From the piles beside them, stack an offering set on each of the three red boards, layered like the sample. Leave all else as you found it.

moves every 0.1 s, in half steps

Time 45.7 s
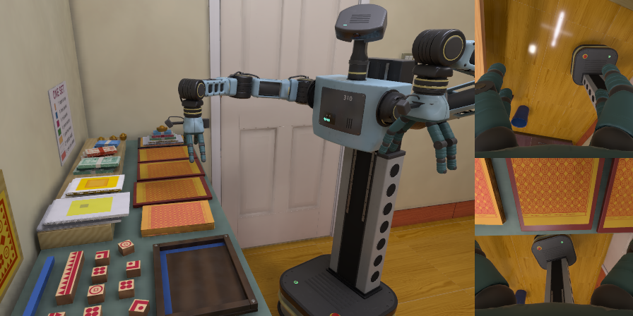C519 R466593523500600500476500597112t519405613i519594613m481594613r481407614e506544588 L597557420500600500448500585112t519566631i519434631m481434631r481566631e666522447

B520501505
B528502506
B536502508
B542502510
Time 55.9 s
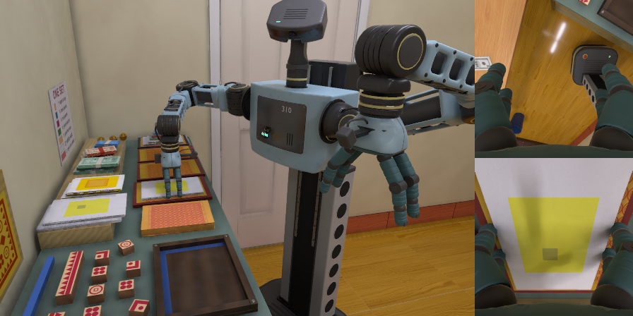C519 R447622519500600500526500403112t519426626i519574626m481574627r481426626e454553594 L553557371500600500437500578112t519566631i519434631m481434631r481566631e617522406

R502500501t500505502i500493503m500492503r500508503
R502502501t500499499i500499500m500499500r500501500
Rt500493496i500506496m500506496r500494496
R502494501t500492495i500508495m500509494r500492495
R500460500t500493495i500508494m500509493r500492494
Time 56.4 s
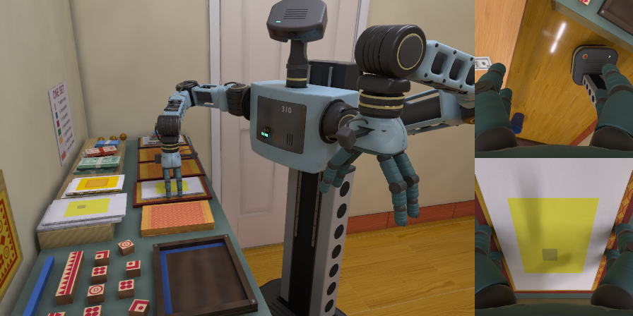C519 R447622519500600500526500403112t519419622i519579623m481579623r481420623e454553594 L553557371500600500437500578112t519566631i519434631m481434631r481566631e617522406

R497422497t500497497i500505497m500505496r500495497
R487394484t500499499r500498499
R473386465
R449410439m500501500e450482437 Le500500500
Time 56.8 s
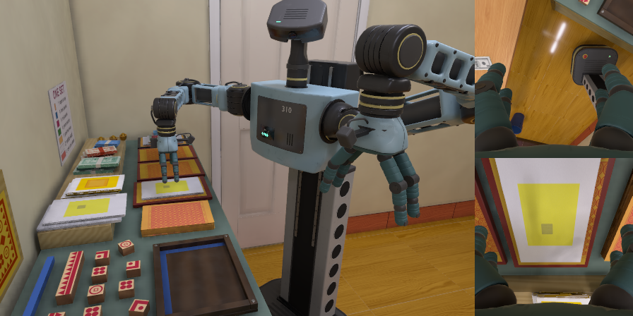C519 R444605515499600500526500403112t519417621i519583621m481582621r481417621e453551593 L553557371500600500437500578112t519566631i519434631m481434631r481566631e617522406

R431442414
R418472398
R412488392
R411496389
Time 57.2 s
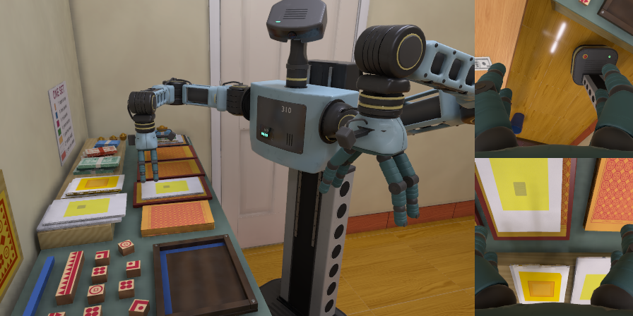C519 R430600499500600500526500404112t519417621i519583621m481583621r481417621e443549577 L552557371500600500437500578112t519566631i519434631m481434631r481566631e617522406

R411500389e461494381
R411502389e470492376
R411502389
R411502389
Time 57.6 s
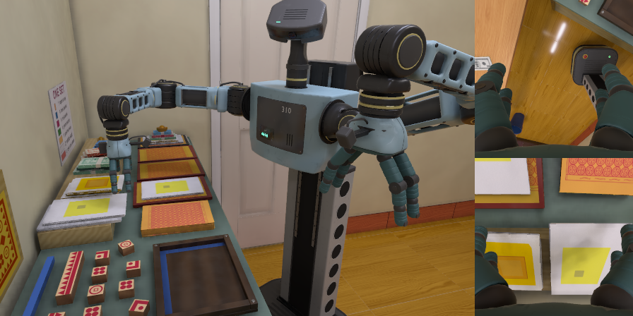C519 R416600480501600501526500404112t519417621i519583621m481583621r481417621e437548556 L553557371500600500437500578112t519566631i519434631m481434631r481566631e617522406

R412506392
R414514397
R423518407
R448516436499502504500
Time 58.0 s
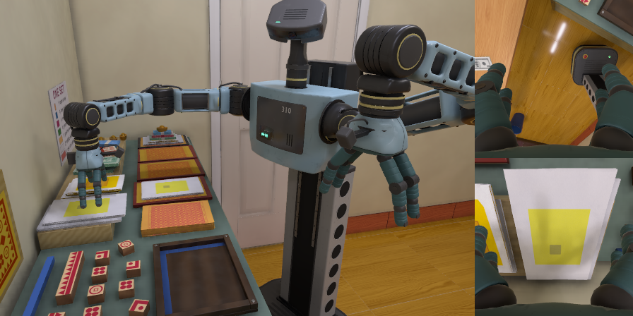C519 R402603463501600501526500403112t519417621i519583621m481583621r481417621e438549533 L553557371500600500437500578112t519566631i519434631m481434631r481566631e617522406

hold
hold
hold
hold
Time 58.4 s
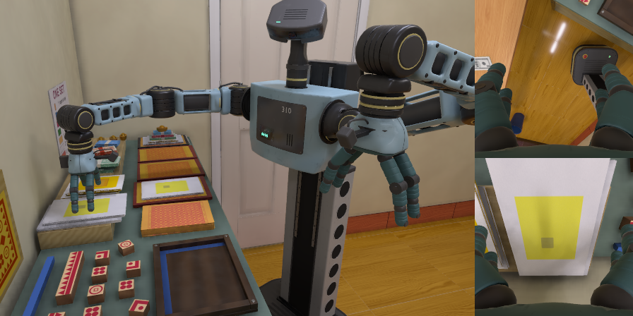C519 R400603461500600500525500403112t519417621i519583621m481583621r481417621e440550526 L553557371500600500437500578112t519566631i519434631m481434631r481566631e618522406

hold
hold
R499520504
R497540503
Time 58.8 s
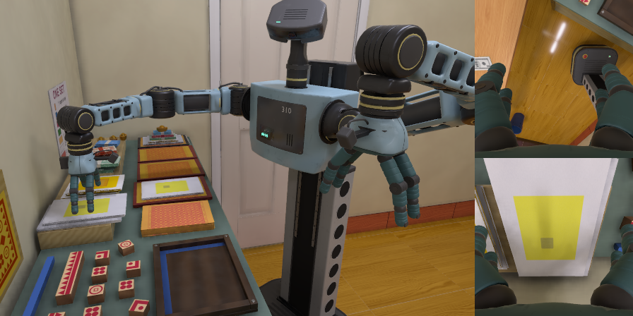C519 R400605461500600500525500403112t519417621i519583621m481583621r481417621e440550526 L553557371500600500437500578112t519566631i519434631m481434631r481566631e617522406

R497550503
R499546504
R501528503
R501514503
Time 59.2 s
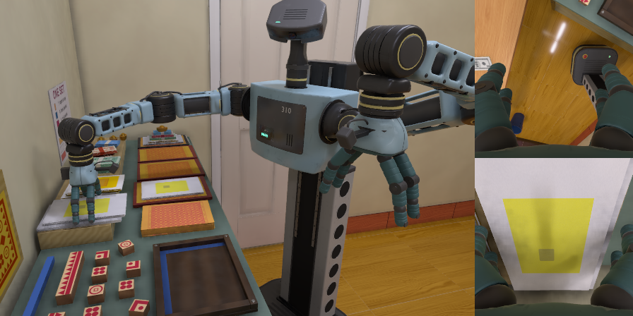C519 R399612461500600500525500403112t519417621i519583621m481583621r481417621e441554526 L553557371500600500437500578112t519566631i519434631m481434631r481566631e617522406

hold
hold
hold
Rt500512508i500489507m500489507r500511507
R499498502
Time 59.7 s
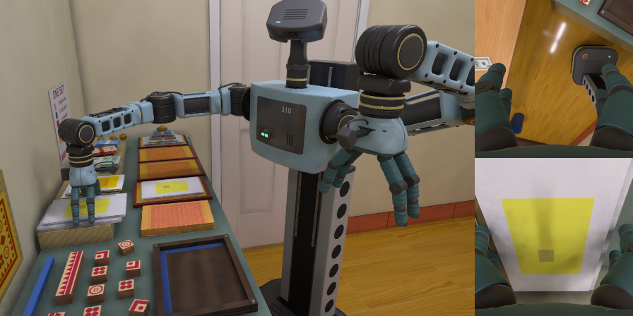C519 R399612461500600500525500403112t519420622i519581622m481581622r481419622e441554526 L553557371500600500437500578112t519566631i519434631m481434631r481566631e617522406

Rt500505504
Rt500501500i500496502m500496502r500503501
R500502500t500505502i500495502m500495502r500506502
Rt500508503i500492503m500492503r500509504
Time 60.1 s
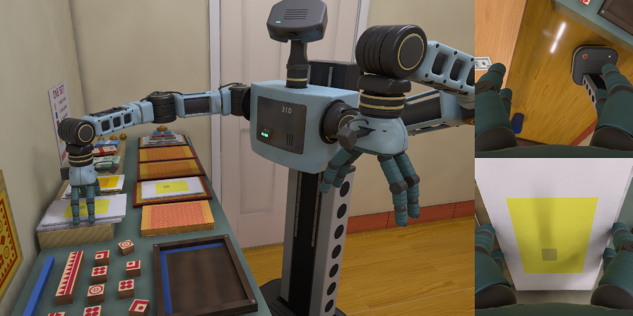C519 R399612461500600500525500403112t519425626i519574626m481574626r481425625e441554525 L553557371500600500437500578112t519566631i519434631m481434631r481566631e617522406

Rm500493503
hold
R501498503m500493503
R501488503
R501462507e496478505
R506436517e493468523
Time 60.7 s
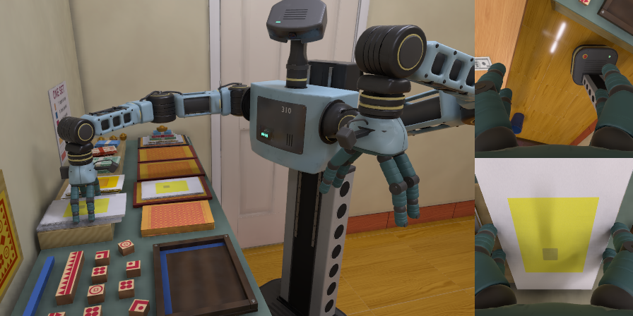C519 R399610461500600500525500403112t519426626i519574626m481574626r481426626e441553526 L553557370500600500437500578112t519566631i519434631m481434631r481566631e617522406

R519432555e482466572
R534446593e477478618
R545470625e481490650
R550486640e494500657
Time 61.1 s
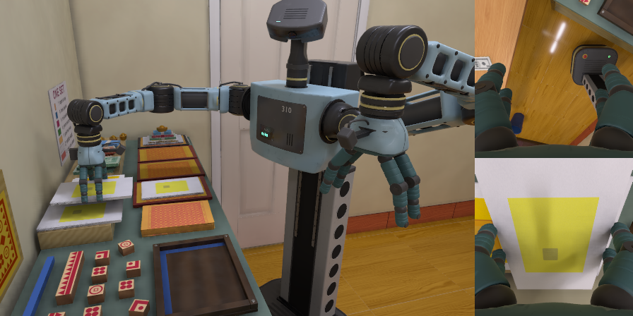C519 R403601472498600500525500403112t519426626i519574626m481574626r481426626e437548542 L553557370500600500437500578112t519566631i519434631m481434631r481566631e618522406

R553496644e508502652
R553500644501500496500e521506646
R553500644e534506641
R553500644e548504638
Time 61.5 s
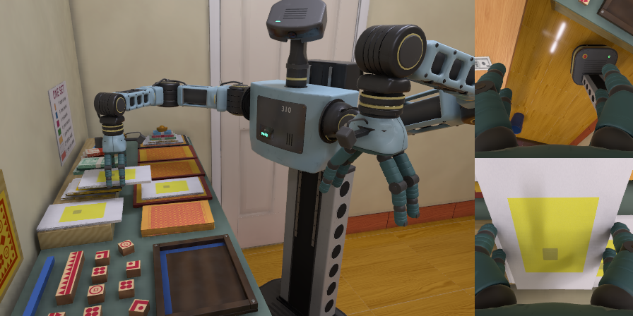C519 R411600496499600499525500403112t519426626i519574626m481574626r481426626e440549567 L553557371500600500437500578112t519566631i519434631m481434631r481566631e617522406

R553502644
R553502644
R553500644
R553500644
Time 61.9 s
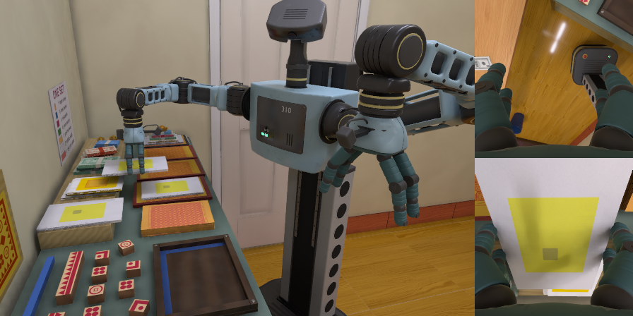C519 R418600516499600499525499403112t519426626i519574626m481574626r481426626e451550589 L553557371500600500437500578112t519566631i519434631m481434631r481566631e617522406

R553500644
R553502644
R553502642
R553502642e637512572
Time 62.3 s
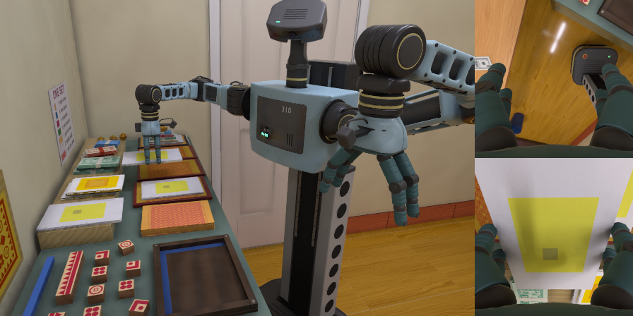C519 R426601539499600499525499403112t519426626i519574626m481574626r481426626e470551607 L553557371500600500437500578112t519566631i519434631m481434631r481566631e617522406

R551510641
R549524631t500506503i500492504r500506503
R537558601
R525590566e564502513 Le500500500
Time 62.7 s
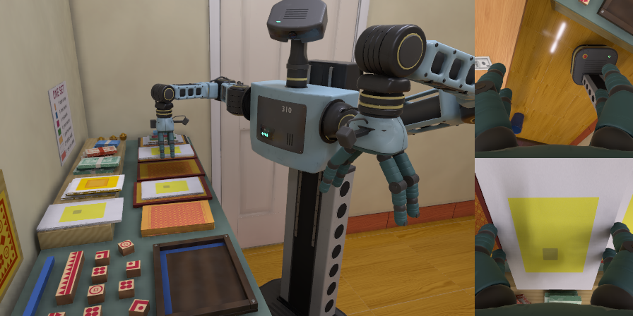C519 R434603562500600499525499403112t519426626i519574626m481574626r481426626e492552615 L553557371500600500437500578112t519566631i519434631m481434631r481566631e617522406

R513600533e526502504
R506590513
R503562503
R502538501
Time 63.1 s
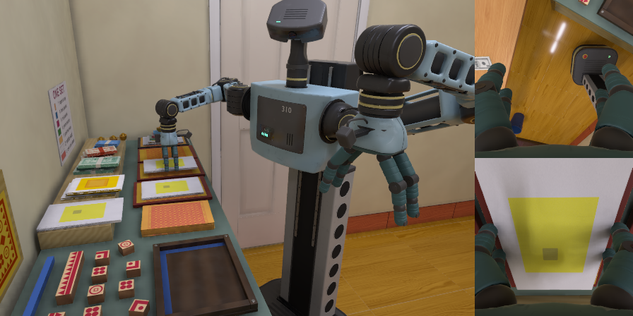C519 R436618567500600500525500403112t519426626i519574627m481574626r481426627e494552616 L553557371500600500437500578112t519566631i519434631m481434631r481566631e617522406

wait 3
R502500501
Rm500491504r500509504
hold
Rt500504502i500493503m500493503r500507503
R502502501t500499499i500499500m500499500r500500499
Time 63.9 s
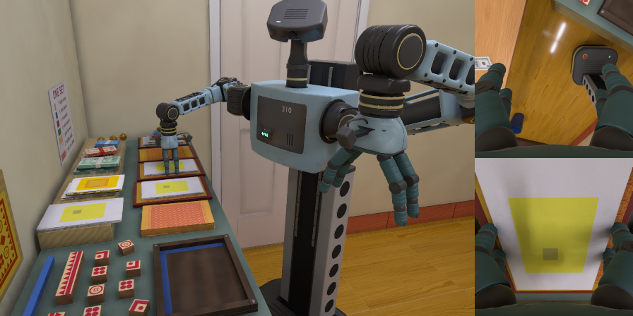C519 R437622567500600500525500403112t519426626i519574627m481574626r481426627e494552616 L553557371500600500437500578112t519566631i519434631m481434631r481566631e617522406

Rt500493496i500506496m500506496r500494496
Rt500492494i500508494m500509494r500492494
R500478500t500493495i500509494r500492495
R499440497t500497498i500505497r500495497
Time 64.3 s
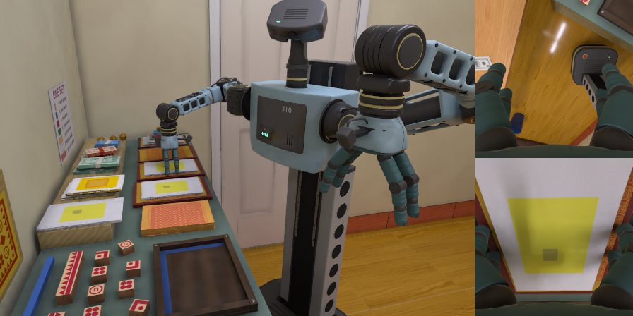C519 R437621567500600500525500403112t519418621i519581622m481581622r481419622e494552616 L553557371500600500437500578112t519566631i519434631m481434631r481566631e617522406

R495402485r500498499e497504501
R488384465e470508494
R478396435
R466430402
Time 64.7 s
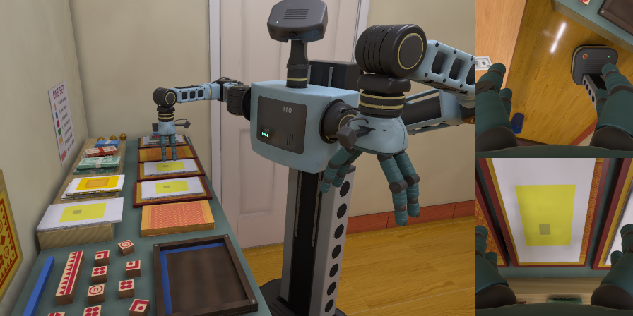C519 R435605563500600500525500403112t519418621i519583621m481583621r481417621e490553615 L553557371500600500437500578112t519566631i519434631m481434631r481566631e617522406

R456464377
R451486364
R450494360
R451498358
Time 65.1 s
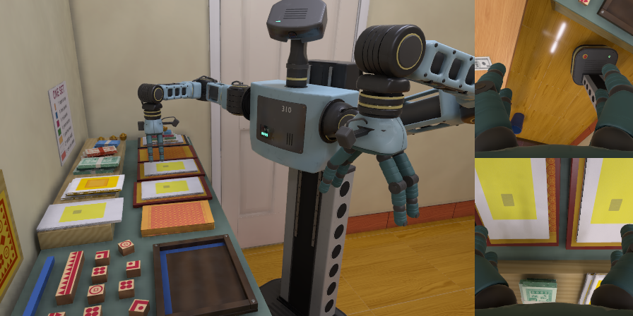C519 R427600542501600501525501403112t519418621i519583621m481583620r481417621e468551606 L552557371500600500437500578112t519566631i519434631m481434631r481566631e617522406

R453498359
R453500359
R451500358
R451500358e420494376
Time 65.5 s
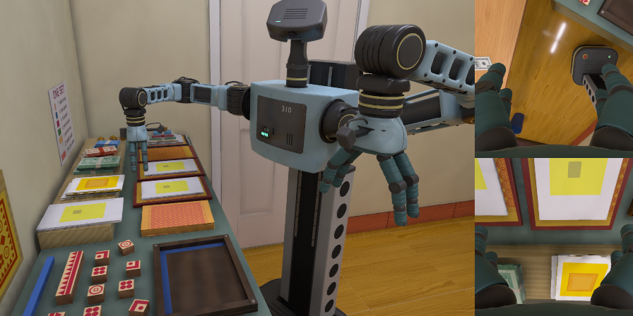C519 R419600519501600501525501403112t519418621i519583621m481583620r481417621e450550588 L553557371500600500437500578112t519566631i519434631m481434631r481566631e617522406

R451500358e431492369
R451500358e444488364
R451498358
R451498358
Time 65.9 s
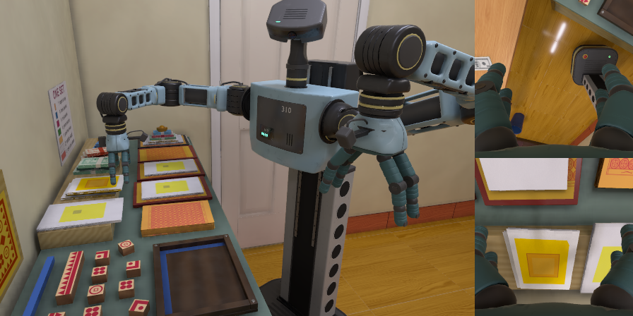C519 R410601495501600501525500403112t519418621i519583621m481583620r481417621e439549565 L553557371500600500437500578112t519566631i519434631m481434631r481566631e617523406

R450498360
R452504360
R453510365
R455518370
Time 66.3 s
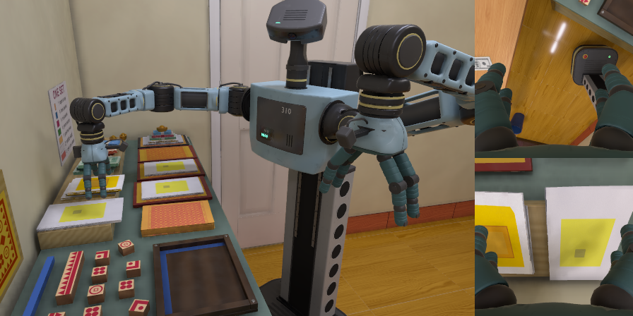C519 R402601472501600501525500403112t519418621i519583621m481583620r481417621e437549539 L553557371500600500437500578112t519566631i519434631m481434631r481566631e617523406

R465518398
R481512439
hold
R497500497
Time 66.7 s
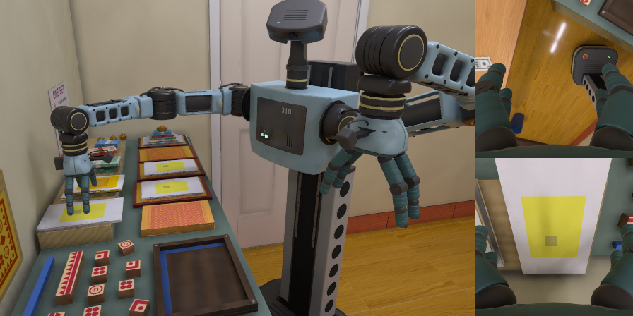C519 R398603458501600501525500403112t519418621i519583621m481583620r481417621e442550521 L553557370500600500437500578112t519566631i519434631m481434631r481566631e617523406

hold
hold
R499526504
R497550503
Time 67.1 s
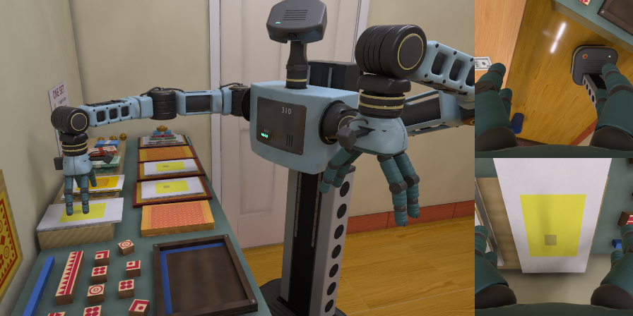C519 R398604458500600500525500403112t519418621i519583621m481583620r481417621e443550521 L553557371500600500437500578112t519566631i519434631m481434631r481566631e617523406

R497560503
R499554504
R500534504
hold
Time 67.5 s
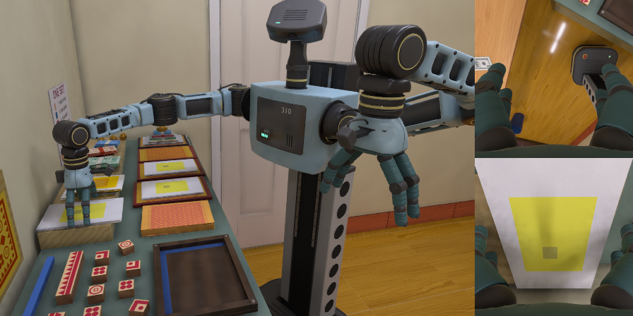C519 R397613458500600500525500403112t519418621i519583621m481583620r481417621e443554520 L553557370500600500437500578112t519566631i519434631m481434631r481566631e617523406

hold
hold
R501500503
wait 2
Rt500512507i500489507m500488508r500511507
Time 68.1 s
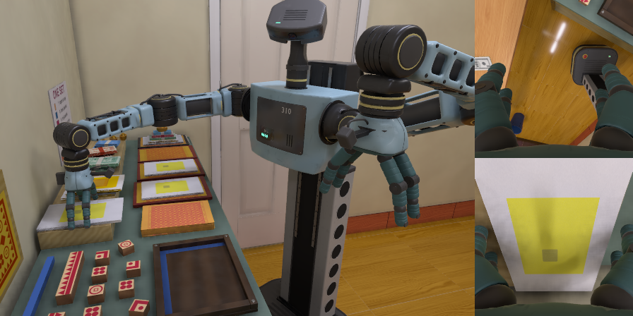C519 R397614458500600500525500403112t519418621i519583621m481582621r481417621e443555520 L553557371500600500437500578112t519566631i519434631m481434631r481566631e617523406

R499498502t500512508
Rt500506504i500490506m500492505r500510506
Rt500499499i500494503m500495503
Rt500503501m500495502
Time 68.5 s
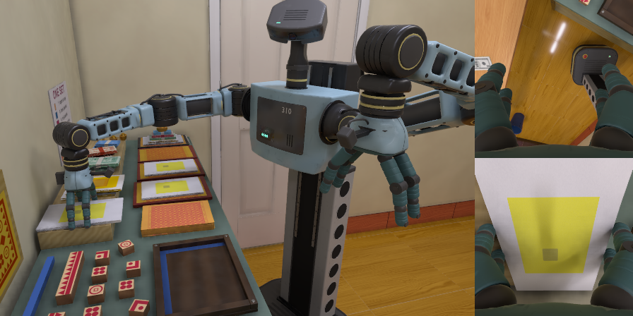C519 R397614458500600500525500403112t519424625i519575626m481575626r481425626e443555519 L553557370500600500437500578112t519566631i519434631m481434631r481566631e617523406

Rt500507503i500491504m500491504r500508504
hold
R500500504
R500496504r500508503
R500488504
R500460504m500491504e499474502
R504432512
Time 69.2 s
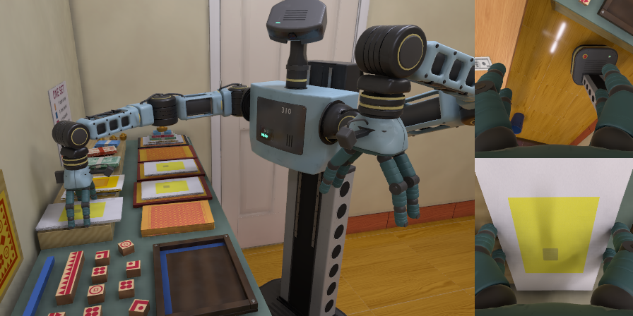C519 R397613458500600500525500403112t519426626i519574626m481574626r481426626e443554520 L553557370500600500437500578112t519566631i519434631m481434631r481566631e617523406

R510422545
R515432586
R521458620
R524478641
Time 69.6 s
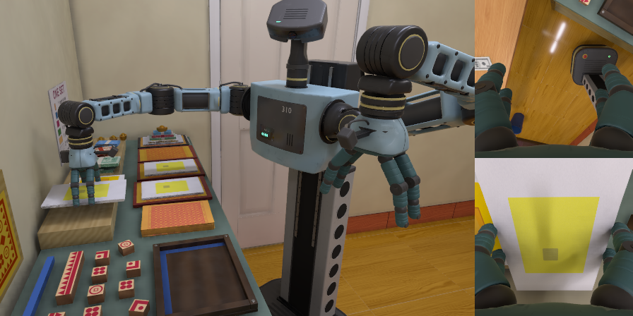C519 R399601468499600500525500403112t519426626i519574626m481574626r481426626e438548535 L553557370500600500437500578112t519566631i519434631m481434631r481566631e618522406

R527494649
R529498649
R529500649
R529500649
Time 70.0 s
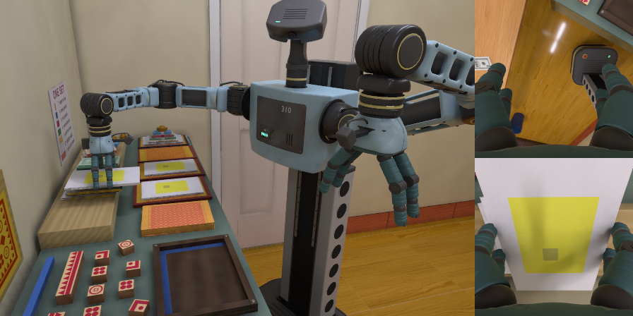C519 R403600492499600499526500403112t519426626i519574626m481574626r481426626e438549561 L553557371500600500437500578112t519566631i519434631m481434631r481566631e617522406

R527502649
R527502649
R527500649
R529500649
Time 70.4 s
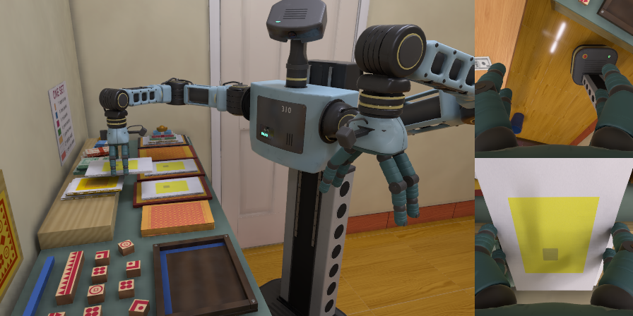C519 R407600516499600499525499403112t519426626i519574626m481574626r481426626e446550583 L553557371500600500437500578112t519566631i519434631m481434631r481566631e617522406

R529500649
R529500649
R527500649
R527500649e596508577 Le496498499
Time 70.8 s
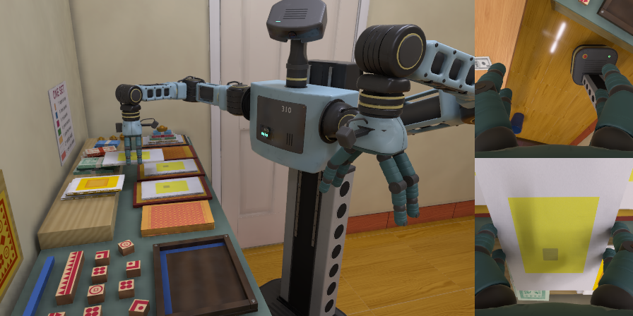C519 R411600541499600499525499403112t519426626i519574626m481574626r481426626e460550600 L553557371500600500437500578112t519566631i519434631m481434631r481566631e617522406

R527502649
R528502647
R528502647
R527500649
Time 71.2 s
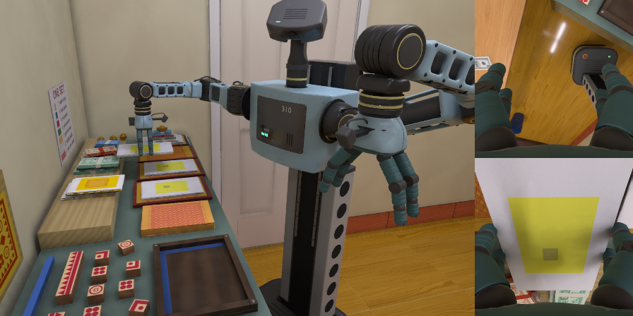C519 R415601565500600499526499403112t519426626i519574626m481574626r481426626e477552610 L553557371500600500437500578112t519566631i519434631m481434631r481566631e617522406

R529500649
R529500649e581506524
R529500649e579510518
R527500649
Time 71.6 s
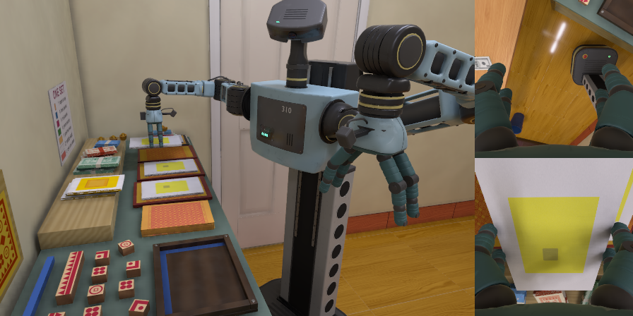C519 R419601589500600499526499403112t519426626i519574626m481574626r481426626e491552615 L553557371500600500437500578112t519566631i519434631m481434631r481566631e617522406

R528510647
R527526638
R521560605
R515588566e519514501
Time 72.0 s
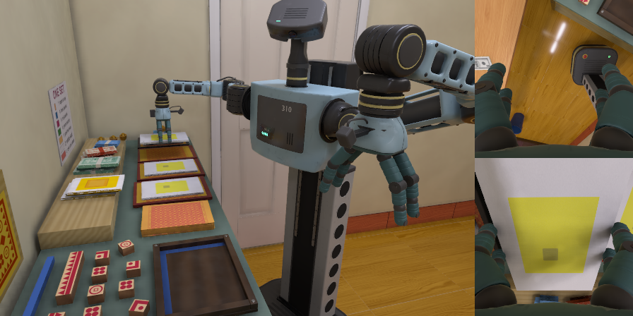C519 R423605611500600499525499403112t519426626i519574626m481574626r481426626e499553616 L553557371500600500437500578112t519566631i519434631m481434631r481566631e617522406

R506598533e504518500
R503588514e498516499
R502562505e498510499
R502538501
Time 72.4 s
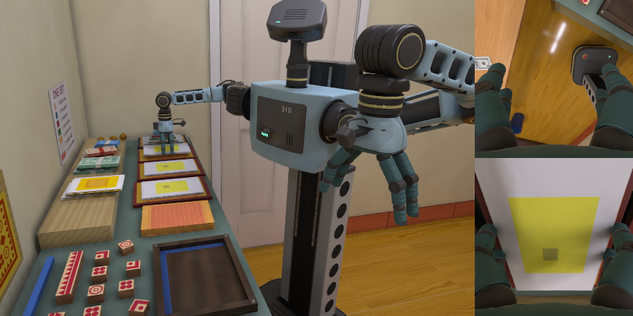C519 R424619615500600500525499403112t519426626i519574626m481574626r481426626e500555616 L553557371500600500437500578112t519566631i519434631m481434631r481566631e617522406

Rt500506503i500493503r500506503
hold
Rt500505503i500491504r500508504
hold
hold
